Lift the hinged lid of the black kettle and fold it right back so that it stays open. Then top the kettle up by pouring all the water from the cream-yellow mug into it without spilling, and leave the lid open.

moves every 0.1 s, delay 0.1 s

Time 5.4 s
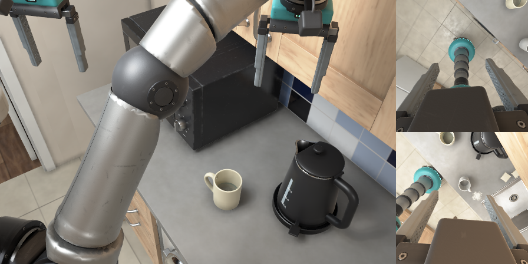C546 R535602372500600501598500479080e484572339 L436606392499600500598500479080e379570364

hold
R500502500500498500500
R500504499500496499500
R500508498499491498500e486495502
R500512496498486496500e480494504
R502517495497480494500e475494506
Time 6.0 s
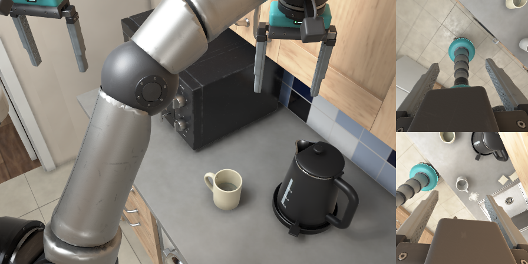C546 R535604371503600500599497489080e481571339 L436606392499600500598500479080e379570364

R504521494496475493500e473495508
R507523492495472492500e473497510
R508524492494470491500e475497507
R509523492492469491500e477499506
R509522492490468491500e480500506
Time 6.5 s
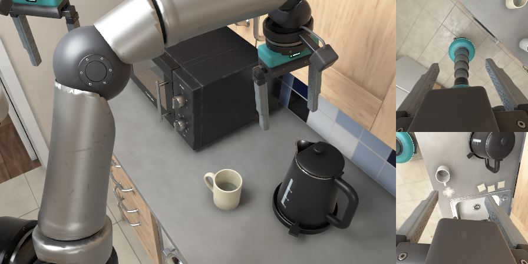C546 R538617368519598496590485540080e467568343 L436606392499600500598500479080e379570364

R510521493489468491500
R510519495489468492500e486500502
R510518495488469493500e488501503
R510518495487470493500
R510517496486469493500
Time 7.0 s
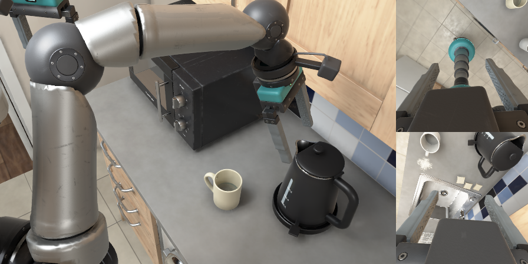C546 R543628364537592492549488586080e458568345 L436606392499600500598500479080e379570364

R510516497485469493500
R510515498485470494500
R510514498484471494500
R510514499483471494500
R509514500483471495497e504498496
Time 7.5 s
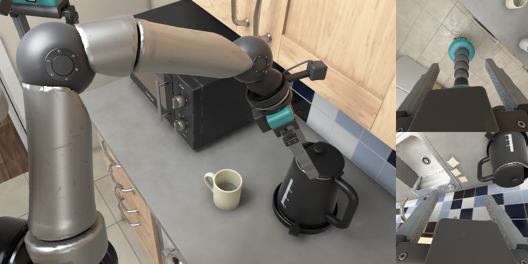C546 R549636362553584491493514599080e456567344 L436606392500600500598500479080e379570364

R509514501482471495500e506498496
R510514501482471495500
R509513503481472495500
R508513504481473495495
R508514504481473495500
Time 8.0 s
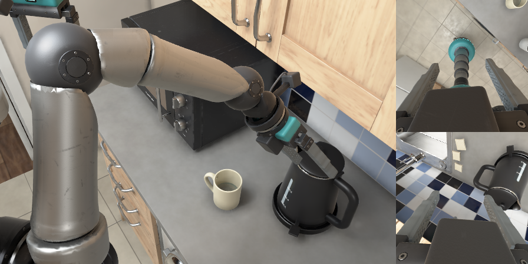C546 R554644363565576495448549570073e459567343 L436606392500600500598500479080e379570364

R508513505480473495500
R508513506480473495500
R508514507480473496496
R507514508480473495500
R507514508480473495500
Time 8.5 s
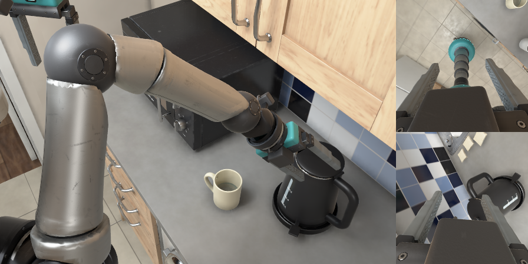C546 R558652367572570503431571512068e462570348 L436606392500600500598500479080e379570364

R507513510480473494500
R507513511480473494495
R506513512480473494500
R506514512481473493500
R506514514481473493500
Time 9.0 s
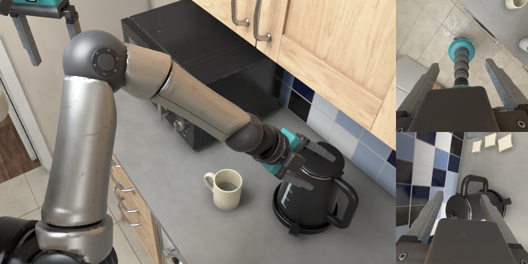C546 R562659372574565516449570451063e464578357 L436606392500600500598500479080e379570364

R505513515481473492495
R505512516482473491500
R504512517483472491500
R504511518484472490500
R504510518484472488497
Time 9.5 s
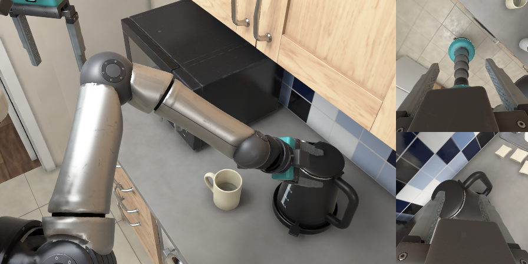C546 R565666381572561532497550413058e462596371 L436606392500600500598500479080e379570364

R503510520485472487500e505533512
R502509521486472486500
R502507519488473486500
R501505519489474486500
R500503517491478486500
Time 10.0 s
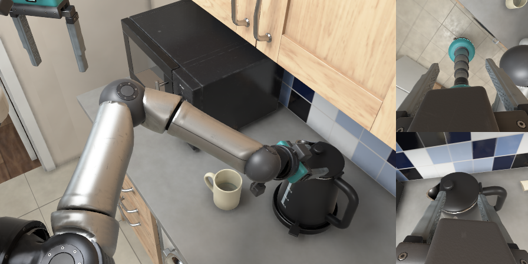C546 R566671392564555553552519417055e465615378 L436606392500600500598500479080e379570364

R500501514494482488500e508515501
R500500510496487492500e507509500
R500501506498492495500e504507500
R500500503499496497500
hold
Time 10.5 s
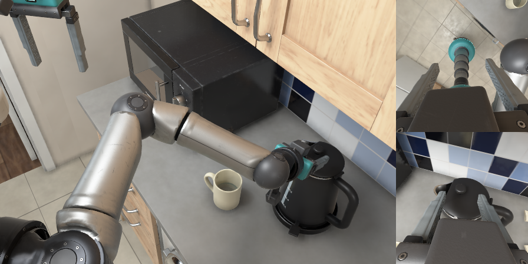C546 R566671398558551564574500433055e469623379 L436606392500600500598500479080e379570364

hold
R500501500500500500496
R502503503
R504505506500500500493
R508507510
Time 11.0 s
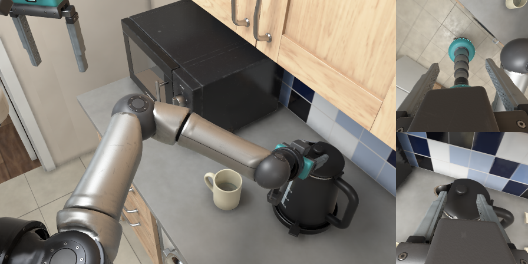C546 R567672399558550564575500433047e469624379 L436606392500600500598500479080e380570364

R511509512500500500496
R511510512
R510510511501501500497
R508508510
R507507508
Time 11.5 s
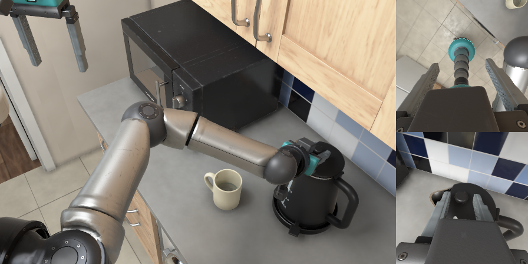C546 R572677406558550564574500433039e473628378 L436606392500600500598500479080e380570364

R505505506
R503503504
hold
hold
R501500500500500500483
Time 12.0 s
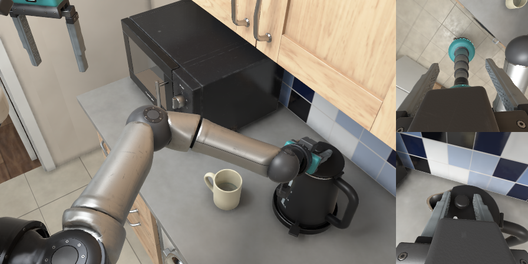C546 R574679408558550564574500433039e475631378 L436606392500600500598500479080e380570364

hold
R500500500
hold
R500500499500500500497
hold
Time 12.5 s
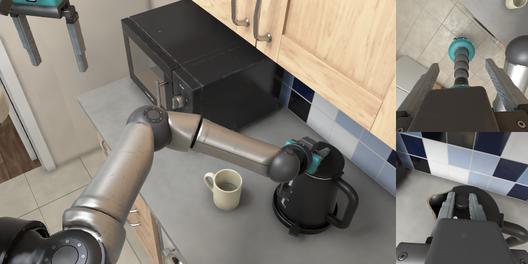C546 R574679408558550564574500433024e475631377 L436606392500600500598500479080e380570364

hold
R500498499502500501500
R501496499505500503500
R501493498508500505500e509491497
R502491497512500506500e514488495
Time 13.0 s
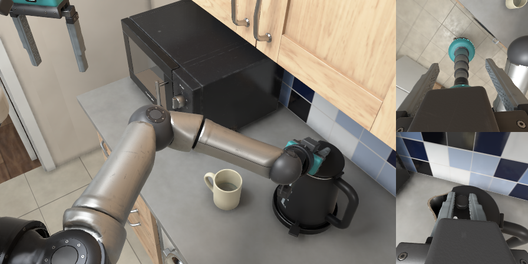C546 R575678408557548567574506433023e476630377 L436606392500600500598500479080e380570364

R502490496514500507500e516490494
R503490496514500508500
R503490495514500509500
R503490495515501508500
R504491494515501508500
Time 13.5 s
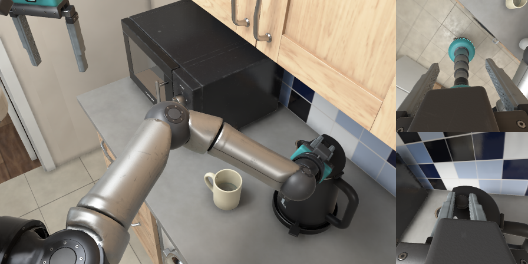C546 R576672405550537578571534438024e484625374 L436606392500600500598500479080e379570364

R504491494514500508500
R504491494514501509500
R505492493515501509500
R505492493515501508500e518495488
R505493493514501508500
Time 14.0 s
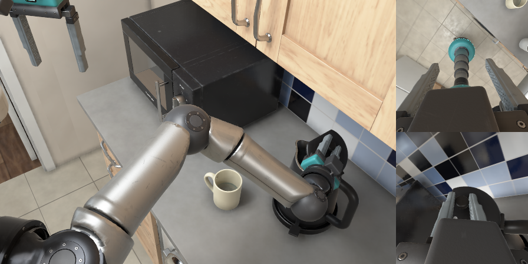C546 R578668402547521586562561451024e493623369 L436606392500600500598500479080e379570364

R505494492514500508500
R505494492514501508500
R506495492514501508500
R506495492514501508500
R506496491514501509500
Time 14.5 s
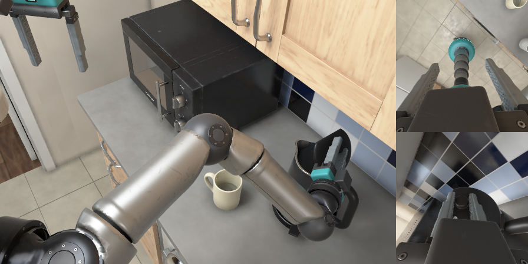C546 R581665397546504589551581470024e502622362 L436606392500600500598500479080e379570364

R506496491514501509500
R506497491514501508500
R506498491514501508500e513502486
R506499492513501508500
R505499493512501508500
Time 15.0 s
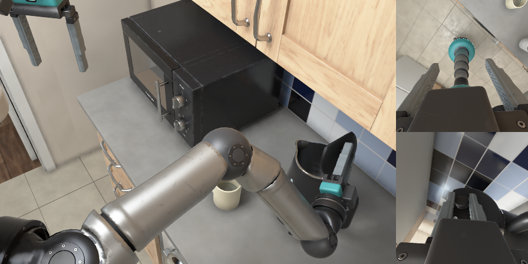C546 R585664392548488587536593493024e509623355 L436606392500600500598500479080e379570364

R504499494509501506500
R503499496506501503500
R501499498503500501500e499504501
hold
R500499500500500500500
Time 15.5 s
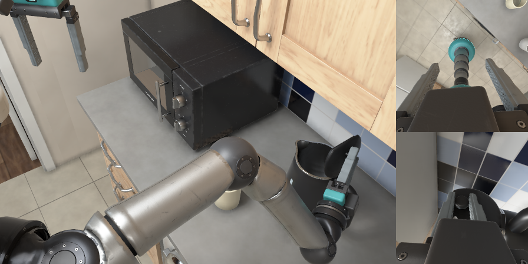C546 R586664390550481585529596505024e512626352 L436606392499600500598500479080e379570364

hold
R500499500500500500519
hold
hold
hold
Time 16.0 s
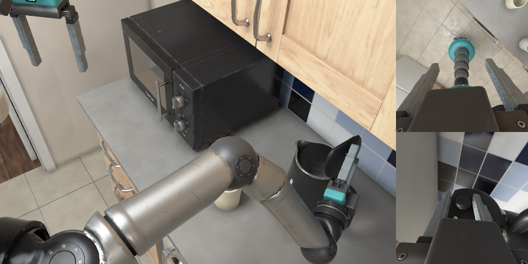C546 R586663390550481585529596505041e512626352 L436606392500600500598500479080e380570364

R499501499
R497502495
R495502491
R491504485500500499500
R488505481499499498500
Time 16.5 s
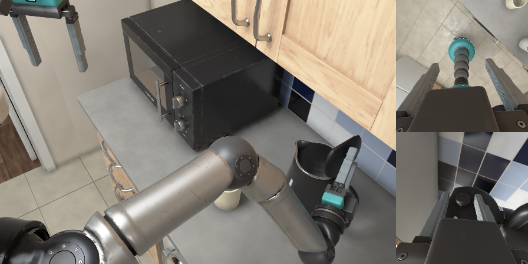C546 R584664387550481585529596505042e512626352 L436606392500600500598500479080e380570364

R486504481496498495500
R486502485494496493500
R486501491493494491500
R487500496491493488500
R486499498490493487500e497505504
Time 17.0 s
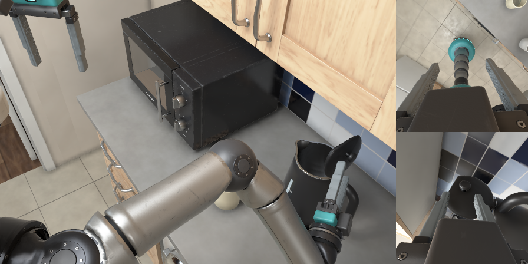C546 R577665379541484590540591497042e512628353 L436606392500600500598500479080e380570364

R483499498490493487504e497501504
R479498497490493487500e501488498
R475498496490493487517e505472490
R472498496490493487500e505469488
R469499496490493487523e501471491
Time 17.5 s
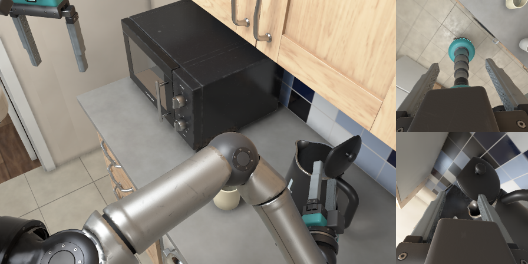C546 R565665377527494596562577487060e512623352 L436606392499600500598500479080e379570364

R467500497489492486500e498476495
R465503498489492486508e495480499
R464506499490492487500e492484504
R464509499490493487500e490488507
R463512501489493487500e489490508
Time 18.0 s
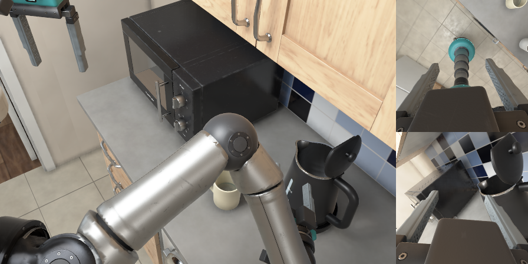C546 R547666376515509599582555483080e510611350 L436606392499600500598500479080e379570364

R464516504489492487500e490491507
R466522507489492487500e493492504
R468528509490492487500e495496504
R471534512490493488500e493506510
R475539515490493488500e489515518
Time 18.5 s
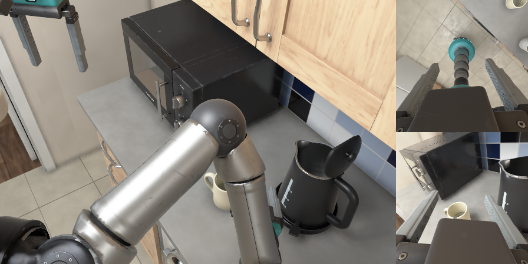C546 R528678380506526596594530486080e505606354 L436606392500600500598500479080e379570364

R481543518490494488500e484525525
R486546520491494490500e482531526
R491547521492495491500e478537526
R495547521493496491500e470544527
R497543519494497493500e469543522 Le500502500
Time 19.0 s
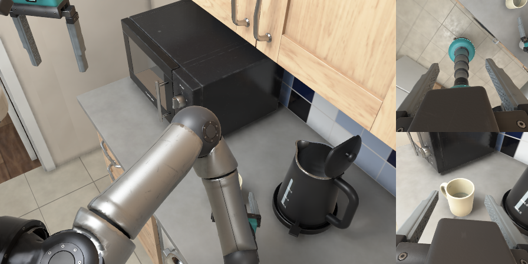C546 R520703390502541591599508494080e497621366 L436606392499600500598500479080e379569364

R499536516495498495500e474537514
R500525512497499496500e479527509
R501516507498499497500e483520506
R501507504e490511503
R500502501
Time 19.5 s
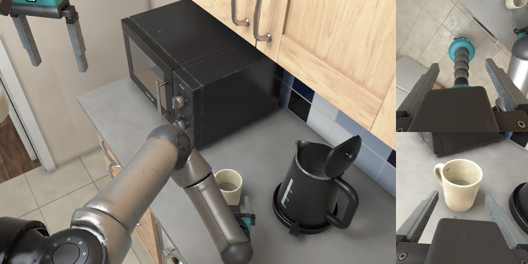C546 R519718397502547588600500498080e483640374 L436606392499600500598500479080e379570364

hold
hold
R500501503
R499504508e493505502
R499507512e486510504
